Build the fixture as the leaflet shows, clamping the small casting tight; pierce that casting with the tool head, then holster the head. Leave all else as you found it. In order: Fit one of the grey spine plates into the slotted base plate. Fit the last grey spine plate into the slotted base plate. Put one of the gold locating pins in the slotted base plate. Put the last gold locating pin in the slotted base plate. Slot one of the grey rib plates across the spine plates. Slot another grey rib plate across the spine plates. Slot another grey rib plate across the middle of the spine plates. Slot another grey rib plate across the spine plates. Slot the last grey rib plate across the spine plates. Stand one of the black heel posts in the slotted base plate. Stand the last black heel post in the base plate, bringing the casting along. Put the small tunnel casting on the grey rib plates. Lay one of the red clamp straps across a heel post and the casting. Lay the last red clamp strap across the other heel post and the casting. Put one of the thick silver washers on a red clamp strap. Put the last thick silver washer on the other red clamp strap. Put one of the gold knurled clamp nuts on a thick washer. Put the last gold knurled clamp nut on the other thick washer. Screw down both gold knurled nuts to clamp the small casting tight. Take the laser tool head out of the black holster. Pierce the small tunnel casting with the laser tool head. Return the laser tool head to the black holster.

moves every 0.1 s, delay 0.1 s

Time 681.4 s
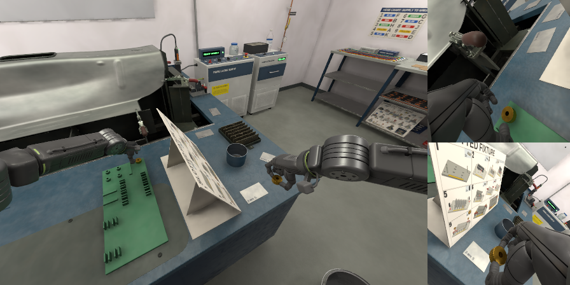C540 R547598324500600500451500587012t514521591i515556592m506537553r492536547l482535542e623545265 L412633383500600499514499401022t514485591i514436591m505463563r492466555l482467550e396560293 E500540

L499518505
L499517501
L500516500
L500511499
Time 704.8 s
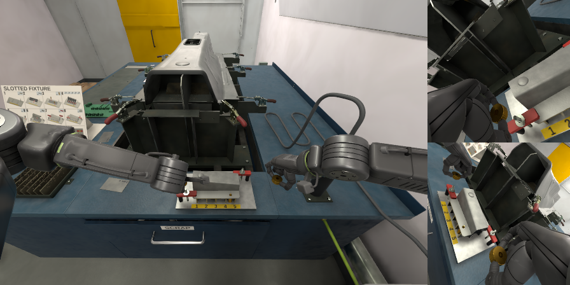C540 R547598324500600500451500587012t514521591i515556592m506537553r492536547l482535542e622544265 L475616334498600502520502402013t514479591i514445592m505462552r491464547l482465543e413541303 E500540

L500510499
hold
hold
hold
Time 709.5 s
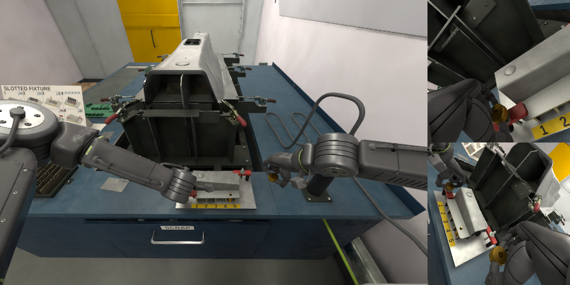C540 R543601331500600500452500588012t514521591i515556592m506537553r492536547l482535542e619544272 L475625335495600501522502402019t514483591i514439592m505463562r491466555l482467550e418541306 E500540

R472522551501504502500e465501549
R471523553501504502500e463504547
R473524550501504502500e463507542
R475525546502504502500
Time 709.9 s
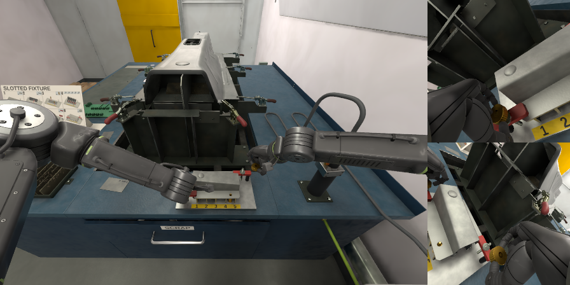C540 R534609348498600499456500590012t514521591i515556592m506537553r492536547l482535542e607545288 L476625334495600501522502402019t514483591i514439592m505463562r491466555l482467550e419541305 E500540

R482527533
R489529519
R495522507
R498512502
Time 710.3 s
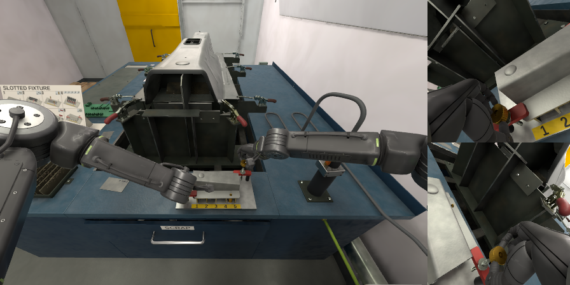C540 R530617357497600500458498591012t514521591i515556592m506537553r492536547l482535542e601548294 L476625334495600501522502402019t514483591i514439592m505463562r491466555l482467550e419541305 E500540

hold
hold
R500500499
hold
hold
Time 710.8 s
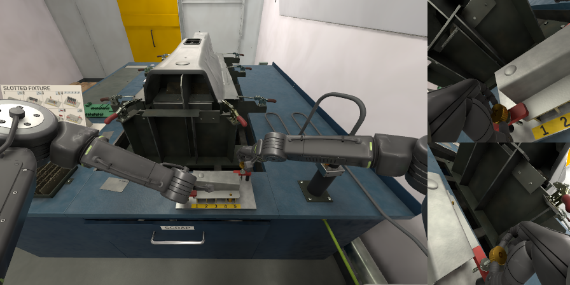C540 R530619357496600501458498591012t514521591i515556592m506537553r492536547l482535542e600551295 L476625334495600501522502402019t514483591i514439592m505463562r491466555l482467550e418541305 E500540

R501502499
R501504499
R501506499
R500506499
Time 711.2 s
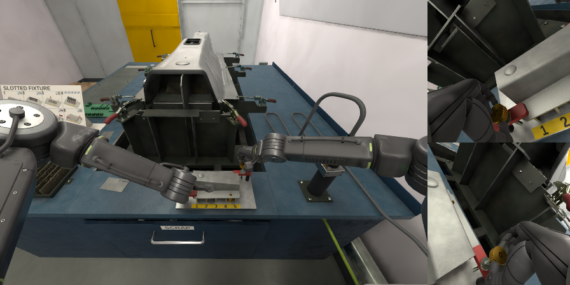C540 R530620357496600501458497591012t514521591i515556592m506537553r492536547l482535542e600551295 L476625334495600501522502402019t514483591i514439592m505463562r491466555l482467550e418541305 E500540

R500506499
R500506499
R500506499
R500506499
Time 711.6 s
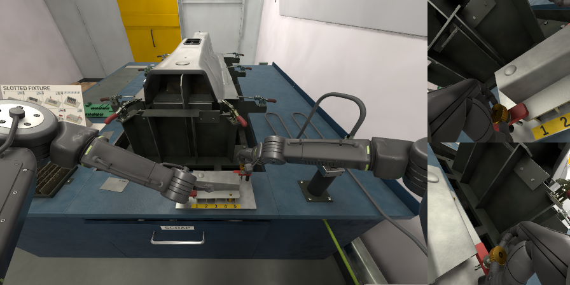C540 R530623357496600501458498591012t514521591i515556592m506537553r492536547l482535542e600553295 L476625334495600501522502402019t514483591i514439592m505463562r491466555l482467550e418541305 E500540

R500507499
R500506499
hold
R500499499
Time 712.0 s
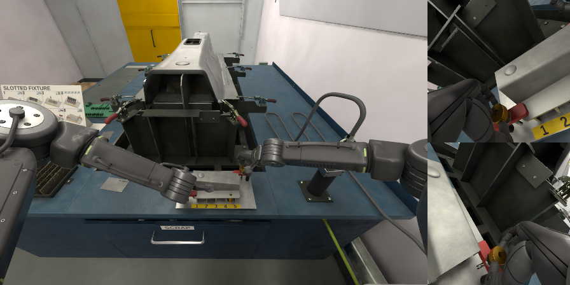C540 R530625358496600501458497591012t515521591i515556592m506537553r492536547l482535542e599554296 L476625334495600501522502402019t514483591i514439592m505463562r491466555l482467550e419541305 E500540

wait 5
Rt500503499
Rt500501500i500497499
Rt500499500i500501500
hold
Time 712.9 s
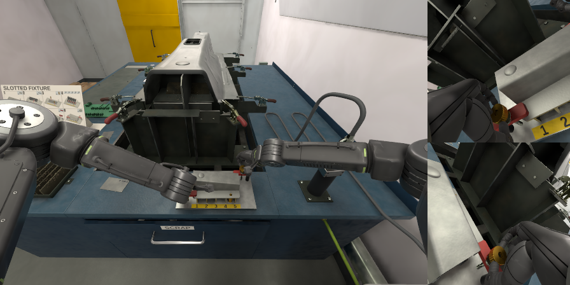C540 R530625357497600501458497591014t515520591i515557592m506537553r492536547l482535542e599554296 L476625334495600501522502402019t514483591i514439592m505463562r491466555l482467550e418541305 E500540

Rt499498500i500502500
Rt499497500i500502500
Rt499496500i499503500
Rt500498500i500503500m500500502r500500501l500500501
Ri500502500m500500505r500498503l500498504
Rt500501500i500501500m500498506r500498506l500499503
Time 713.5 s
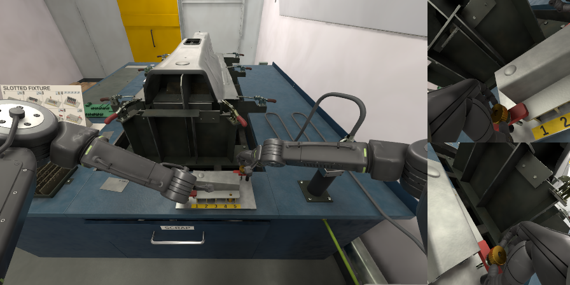C540 R530625357496600501458497591019t514517591i514560592m506537554r492536547l482535543e599554296 L476625334495600501522502402019t514483591i514439592m505463562r491466555l482467550e418541305 E500540

Rm500499506r500499503l501499505
Rm500500505r500500502
Ri499500500r500500502l501499503
hold
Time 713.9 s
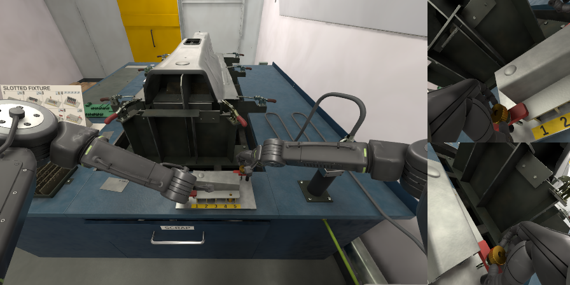C540 R530625357496600501458497591018t514517591i514561592m506536561r492535552l482533548e599554296 L476625334495600501522502402019t514483591i514439592m505463562r491466555l482467550e418541305 E500540

Rl500500501
R497500498499500499500r500500502l500500501 L502499499500500499500
R490500495499500497500 L509499500499500497500
R486499491499500496500 L513498503499500495500
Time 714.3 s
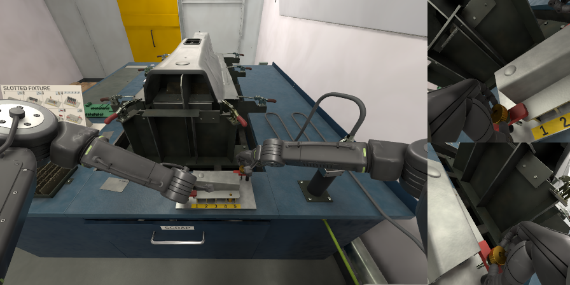C540 R529625357498600500458499591019t514518591i514561592m506537562r492534555l482533550e599554296 L477625334497600501522501402019t514483591i514439592m505463562r491466555l482467550e419541305 E500540

R491499485 L509499511
R500499484 L501499514
R507500492 L495499507
R510500502 L490499498
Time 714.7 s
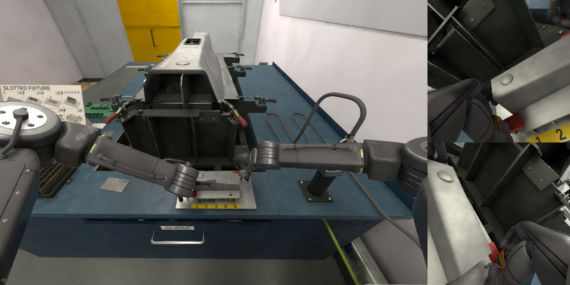C540 R528625353500600500458500591019t514518591i514561592m506537562r492534555l482533550e599554296 L479625338500600500522500402020t515483591i514439592m505463562r491466555l482467550e419542306 E500540

R513500508 L485499494
R518500509 L481500495t497498499e484497492
R520500506i500497499 L480500497t494497499e485496492
R515500507 L482500495
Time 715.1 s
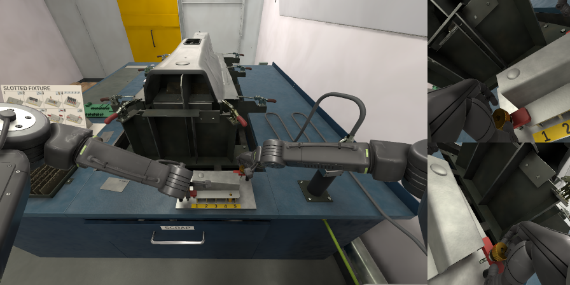C540 R532624356500600500458500591021t514518591i513565593m506537562r492534555l482533550e600553295 L474624336500600500522500402023t519486592i514439592m505463562r491466555l482467550e414541304 E500540

R502500517i500494498 L490500484t492494498
R491500524i500495498 L500500476t496495497
R487499515i500499500 L508500481t500499499
R487499501i500501501e490498507 L512500494t502501500
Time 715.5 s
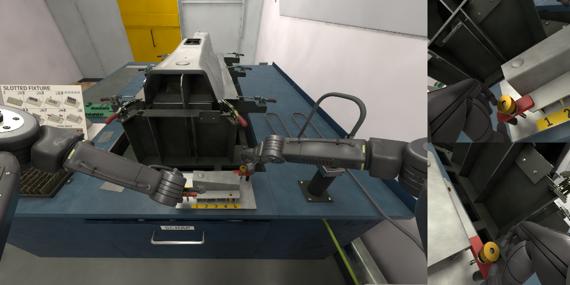C540 R532625362500600499458501591019t513516591i514560591m506537562r492534555l482533550e598554297 L473625330500600500522500402017t511481589i514439592m505463562r491466555l482467550e413542303 E500540

R486499492 L516500502
R482499490i500501500 L518499504e517499508
R479499492t506501499 L518499501t501501501i501504499e520496508
R481499490 L514500503i501506498e521491507
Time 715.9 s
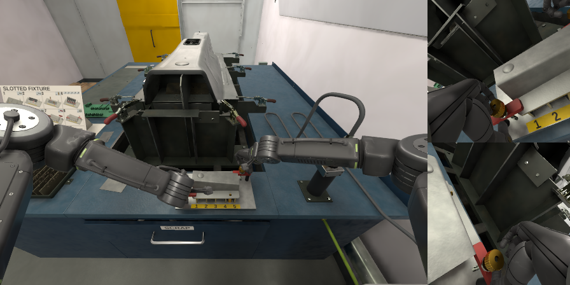C540 R528625359500600500458500591022t507514592i514561591m506537562r492534555l482533550e595553298 L478625332500600500522500402021t513482590i513434593m505463562r491466555l482467550e417542305 E500540

R492499482t510505497 L504500516i501507498e513488503
R504500477 L495500525i501506498e505492500
R512500484t501502499 L491499517i500502500
R514499496t498500501 L490498503i500499501
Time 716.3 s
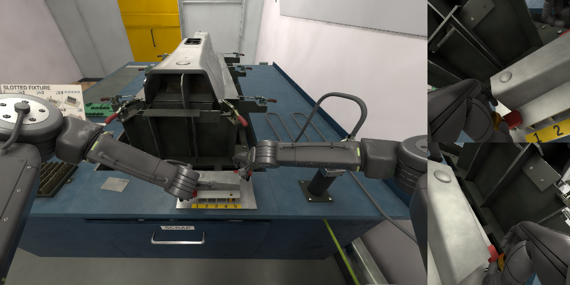C540 R528625353500600500458500591017t517519589i514561591m506537562r492534555l482533550e599554296 L479625337500600500522500402020t515484591i514441591m505463562r491466555l482467550e421539306 E500540

R514499505t497499501 L485499496t499498499
R517500508 L481500495t497497499
R519500506 L479500497i500499500
R515500508i499495499 L482500496t493495498
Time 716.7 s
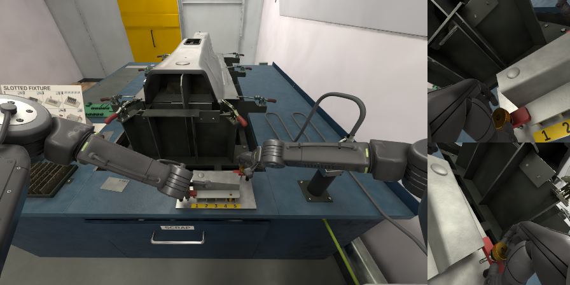C540 R532625356500600500458500591020t514518590i514565592m506537562r492534555l482533550e600553295 L474625336500600500522500402022t517486592i514439592m505463562r491466555l482467550e416539304 E500540

R502500518i500494499 L492500485e494498497
R491500524i500495499 L502500475t497495498
R487499514i500499500 L509499481t501499500
R487499500i500501500 L512500494t502501500
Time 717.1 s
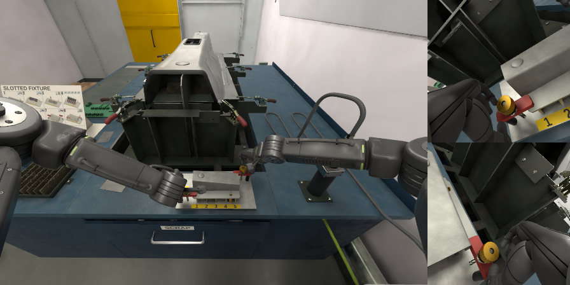C540 R532625362500600499458501591019t513517590i514560591m506537562r492534555l482533550e597554297 L473625330500600500522500402017t512480590i514439592m505463562r491466555l482467550e415539303 E500540

R485499492 L515499502t502502501
R482499490e491500506 L518499504
R479499491t507500500e488500508 L518500501
R481499489t511501500e491500506 L513500503i501506499
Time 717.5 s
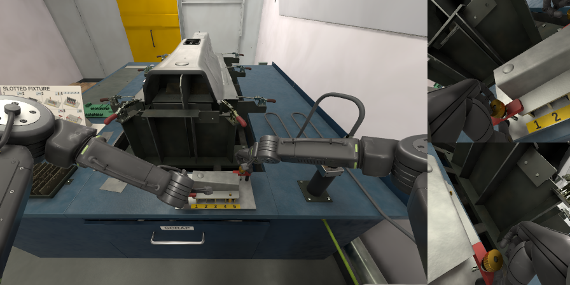C540 R529625360500600500458500591020t504516591i514561591m506537562r492534555l482533550e596554298 L477625332500600500522500402021t513482591i513434592m505463562r491466555l482467550e418539305 E500540

R490500480t513503499e503501498 L503500515i501507499
R502500477t509505497 L495500525i500506499
R511501484t502502499 L491500518i500502499
R514499497t498500500 L490499503i500499500
